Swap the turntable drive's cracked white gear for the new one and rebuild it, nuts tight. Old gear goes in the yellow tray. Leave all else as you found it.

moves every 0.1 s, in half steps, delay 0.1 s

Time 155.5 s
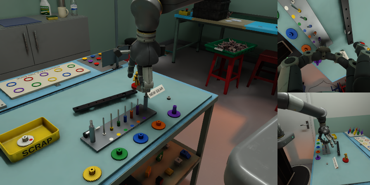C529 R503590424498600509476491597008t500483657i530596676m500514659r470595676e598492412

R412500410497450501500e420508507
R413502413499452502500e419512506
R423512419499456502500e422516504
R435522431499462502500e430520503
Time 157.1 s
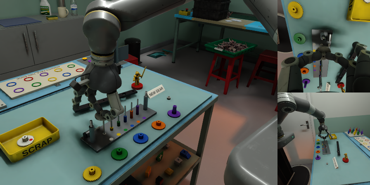C529 R473597393493600506426491567008t500483657i530594676m500514659r470595676e568498414

R502516501
R500522500
R500534500e492524509
R500542500
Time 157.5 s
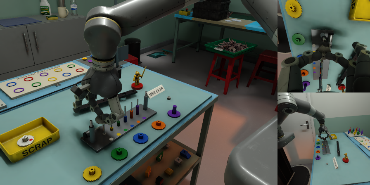C529 R473601393493600506426491567008t500483657i530594676m500514659r470595676e567500415

R500544500
R501542498
R500536500
R500526500
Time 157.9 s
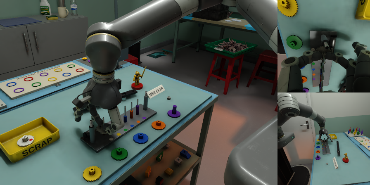C529 R473611392494600506426491567008t500483657i530594676m500514659r470595676e565505417

R500514500
R500504500
hold
Rm500493496
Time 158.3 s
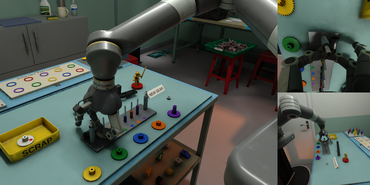C529 R473614393493600506426491567008t500483657i530594676m500514659r470595676e564507417

Rt500503499m500494497
R500500500498498499500t500501499m500498499
R500498500t500499500m500501500
R500492500500500500500t500498500m500502500
R500478500t500497500m500503500e506492499
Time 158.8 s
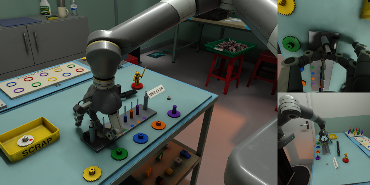C529 R473614393494600505425492566010t500482657i530594676m500515660r470595676e564507417

R500450500500502500500t500496500m500504500e513478494
R501424498500500500500t500496500i500514493m500505500r500514493e517462487
R500414486500484500500i500520489r500520489e518456483
R499422471500466500500i500522486r500522486e513460482
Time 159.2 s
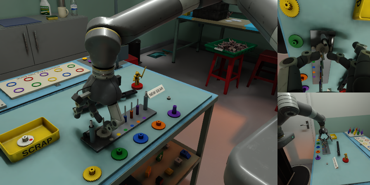C529 R473604393493600506426491566017t500478657i530597675m500519660r470598675e567502416

R497450451500442500500i500516489r500515489e503476488
R496478434500422500500i500511491r500511491e490492494
R495496424501412498500i500507494e479502496
R496506422501410498500r500504497e473508497
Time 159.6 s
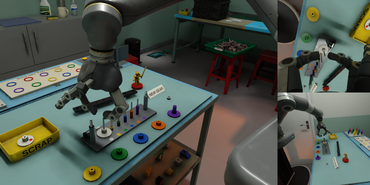C529 R473592382491600503405491531021t500477657i530621660m500521660r470620660e568496413

R497528422498408499500e466522502
R495550424498408499500r500501499e456532503
R494560426500414500500e450536502
R495558433499422502500
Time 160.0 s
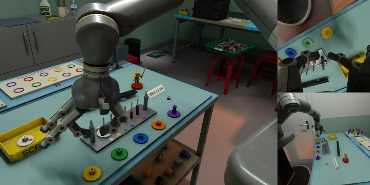C529 R472598365492600497408492462021t500477657i530624657m500521660r470625657e560500413

R498540454499444502500r500503497
R499520476500470500500
R502506489498488499500
hold
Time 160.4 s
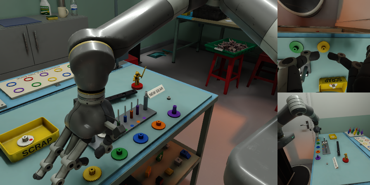C529 R471607355494600494433492427021t500477657i530624657m500521660r470622660e552505412

hold
hold
hold
R497512501500502500500
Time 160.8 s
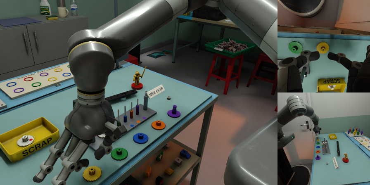C529 R471607354494600493433491426021t500477657i530624657m500521660r470622659e552505412

R496526500500504500500
R497538498e485524505
R498544499502502501500e483526504
R498534499e489518503
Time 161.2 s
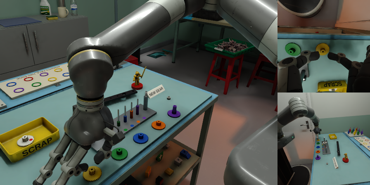C529 R470612354495600493432491427021t500477657i530624657m500521660r470622659e550508413

R500518500t500504500m500496500r500503498
R500506500500498500500t500505500
R500500500500496500500m500495500
Rt500504500m500495500
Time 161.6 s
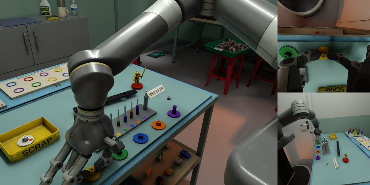C529 R470617354494600494432492427016t500479657i530624657m500519660r470623658e548511413

hold
Rt500500499m500497498
Rt500505496i500496504m500489493r500494505
Rt500511493i500493506m500481488r500493506
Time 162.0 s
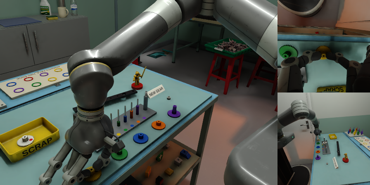C529 R470617354494600494433492426011t500481658i530624657m500515660r470624657e548511413

R500496500t500512493i500493506m500481488r500492506
R500486500t500513493i500492506m500480489r500492506
R502462501t500512494i500492506m500483491r500492506
R502440504500502500500t500508497i500492506m500488495r500492505e523470498
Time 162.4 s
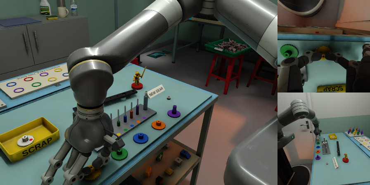C529 R470615354494600494433492426008t500482656i530615664m500513658r470615665e548510413

R504420517500516500500t500504498i500492505m500493497r500492505e536462499
R505410534500534500500i500492505m500492497r500492505e549454497
R512418557498558499500t500505498i500492505m500491496r500492505e559456499
R516436576498578499500i500492505m500490495r500492505e564464502
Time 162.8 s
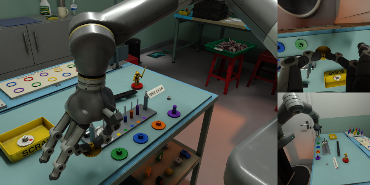C529 R471597359492600495421491440008t500482657i530606671m500514659r470605671e556501412

R517464590500588500500t500507497i500494503m500489494r500491504e559476504
R517488590500590500500i500497501m500488494r500494503e549486505
R515498589498592499500i500499500r500496502e540492504
R517502590499592497500i500497501m500489495r500498501e532492501
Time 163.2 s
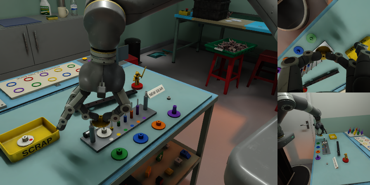C529 R475590378491600500400491502008t500483657i530599675m500514659r470596676e569496413

R517510586501586498500e525498501
R513516577502578501500t500506497i500496501m500490495e518502504
R509520553502554501500t500506498e508506505
R505518529500530500500m500491496
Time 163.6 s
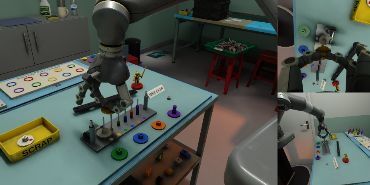C529 R478593396493600505421491560008t500483657i530595676m500514660r470594677e575495414

R503512511501512498500t500505498
Rm500492496
R500498500502500501500t500504498m500493497
Rt500502499i500501500m500496498r500501499
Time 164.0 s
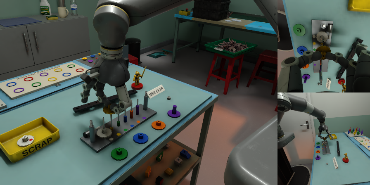C529 R479595399494600506426492567008t500482658i530594676m500514660r470594677e575496414

Ri500506498m500497499r500506497
R498502499i500509496r500509495
R499506497i500509495m500496498r500510495
R499510497i500507496r500507496
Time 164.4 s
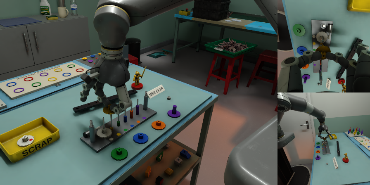C529 R478595399493600506426491567010t500482658i530601673m500515661r470600673e575496414

R501512498
R500512500
R500512500
R500512500
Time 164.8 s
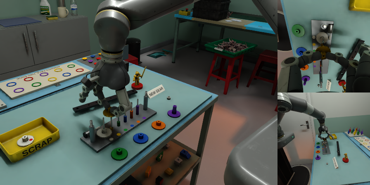C529 R478598399493600506426491567010t500482658i530606670m500515660r470606670e575497415

R501516498i500499500r500500501
R500520500
R500528500
R500536500e494524510
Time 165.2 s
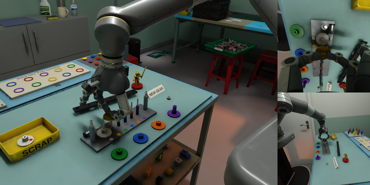C529 R478602399493600506426491567010t500482658i530605671m500515660r470606671e574499415

R500540500
R500538500
R500532500i500499501m500495497
R500524500
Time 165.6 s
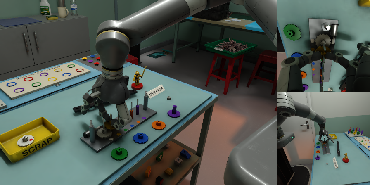C529 R478610399493600506426491567009t500482658i530605670m500515660r470606671e572503417

R500512500
Ri500499501
Rt500504499i500497502m500493497r500498501
Rt500505498i500495503m500491496r500497502
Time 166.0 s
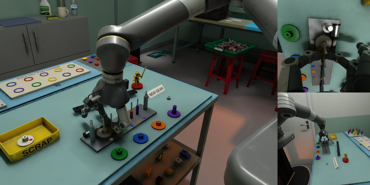C529 R478612398493600506426491567009t500482657i530604672m500515660r470606671e571505418

Rt500504498i500496502m500492496
R500500500500498500500t500501499i500501500m500497499r500501500
R500500500500496500500t500499500i500504498m500501500r500502499
R500492500t500497500m500503500
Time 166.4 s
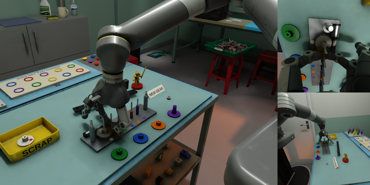C529 R478612398493600506426491566009t500482657i530602673m500515660r470605672e571505418

R500478500500502500500t500496500m500504500
R500450500t500496500m500504500e511478493
R501428498500498500500i500506496r500506496e517466487
R505428492500484500500i500513491m500502500r500510493e519464484
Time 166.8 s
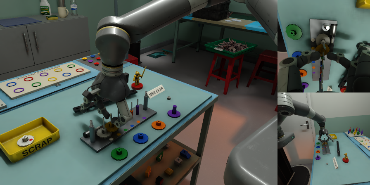C529 R478605398493600506426491566018t500478657i530604672m500519660r470606672e573502417

R507442481498468499500i500515489r500514489e520472487
R511466467498444499500i500513491m500501500e516484493
R516488456501422498500i500509493r500509492e514496500
R519500451500412500500r500506495e512502503
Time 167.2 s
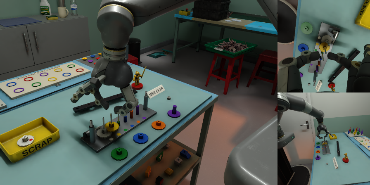C529 R481594393492600503408491539020t500477657i530621660m500520660r470619661e577496414

R518504448500408500500i500501498e510506504
R517520450500408500500i500504496r500502498e500514507
R517538450498410499500i500503497r500501499e491522511
R516550451498414499500i500503497e483528513
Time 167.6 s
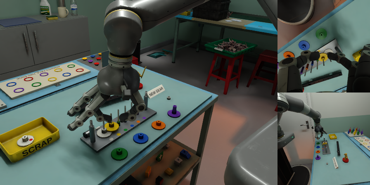C529 R485597381491600498405491470020t500477657i530620661m500521660r470624657e579497415

R516554456500422500500e479528511
R513540468500444500500i500503497e484518507
R506520483500470500500i500503497e491510504
R501508494500488500500i500503497
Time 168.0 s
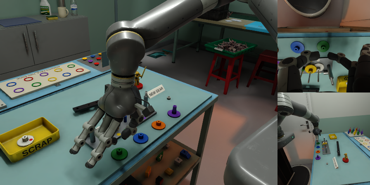C529 R487607373494600494431491428020t500477657i530618663m500521660r470624657e575502417

R501502498i500503497
hold
Ri500505496
R500502500i500506495
R498512499500502500500
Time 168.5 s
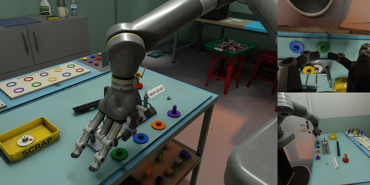C529 R488607373494600494433491426020t500477657i530616665m500521660r470624657e575503417

R498524499500504500500i500505496
R498536499i500505496
R498542499i500505496
R500534500i500503497
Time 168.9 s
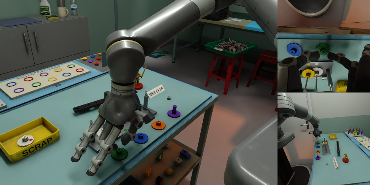C529 R487612372494600494432491427020t500477657i530621660m500521660r470624657e573505418

R500518500t500504500m500496500
R500506500t500505500m500495500
R500502500500498500500m500495500
R500500500500496500500t500504500m500496500
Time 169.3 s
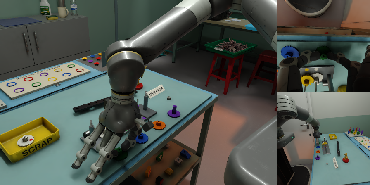C529 R487617372494600494432491427015t500479657i530624657m500518660r470624657e571507419

Rt500498501m500499500
Rt500503498i500497503m500492496r500497503
Rt500508494i500493506m500484490r500495505
Rt500513492m500479487r500493506
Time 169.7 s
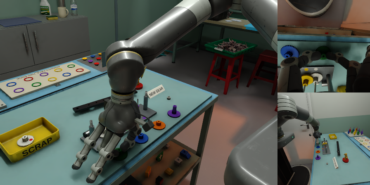C529 R487617372494600493433491426011t500481658i530624657m500515660r470624657e571507419

R500494500t500511494i500492506m500483490r500492506e505504503
R500484500t500512494i500492506m500483491r500492506
R500464500t500511495i500492506m500484492r500492506
R499442502500504500500t500510495i500492505m500485492r500492505
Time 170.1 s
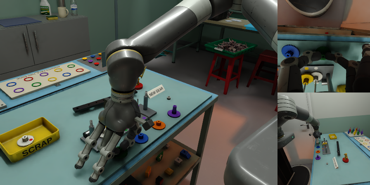C529 R487616372494600493433491426007t500482657i530615665m500513658r470615664e572507419

R500420512500516500500t500509495i500492505m500486493r500492505e529464487
R499410525500534500500t500507496i500492505m500488494r500492505
R498422541498558499500t500507497i500492505m500489495r500492505
R494444555498578499500t500506497m500490496r500492505e532470487
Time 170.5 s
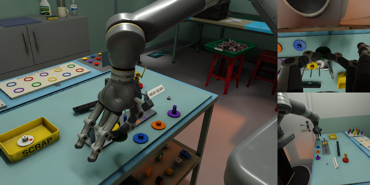C529 R487600375493600495424491435007t500482657i530605671m500513659r470606671e578499416

R493470564500588500500t500505497i500497501m500491496r500494503e521484492
R493490564500592500500i500499500m500492496e512492496
R493500564500592500500t500504498i500499500e505494496
R493502564500590500500i500497501m500493497r500498501e499494497
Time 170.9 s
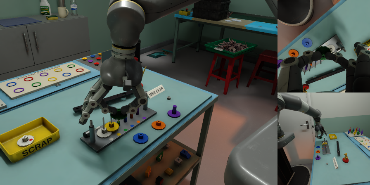C529 R486592388491600499401491494008t500482657i530599675m500514660r470598675e583495414

R494504562500586500500i500496501r500498501e495496497
R494508555500578500500i500496501m500494497e491500499
R496512537500556500500i500498501e492504502
R497514520502530501500r500499500e493506503
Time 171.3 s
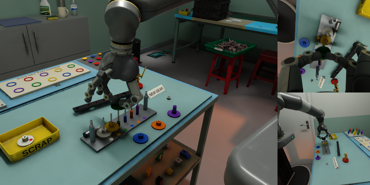C529 R484593402493600504417492556008t500482657i530595676m500514660r470596676e582494414

R500510507503512499500t500504498
hold
R500500500
hold
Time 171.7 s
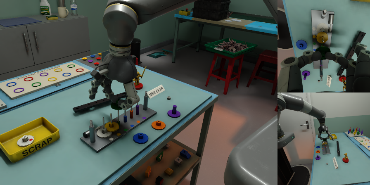C529 R484595404494600506426491567008t500482657i530595676m500514660r470595676e581495414

hold
R500506500
R500510500
R497512501
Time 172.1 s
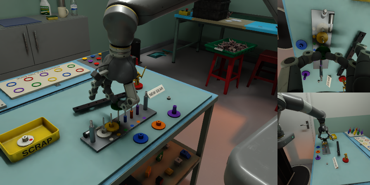C529 R484596404494600506426491567008t500482657i530594676m500514660r470595676e581495414

R498512499
R500512500
R500512500499500502500
R500514500
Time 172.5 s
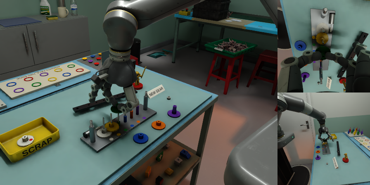C529 R484599405494600506426491567008t500482657i530594676m500514660r470595676e580496415

R500518500
R500526500
R500532500
R500534500e494522510
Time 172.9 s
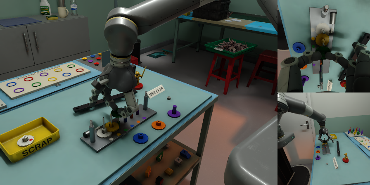C529 R484603405493600506426491567008t500482657i530594676m500514660r470595676e580498416

R500534500e494524510
R500528500e493518507
R500520500
hold
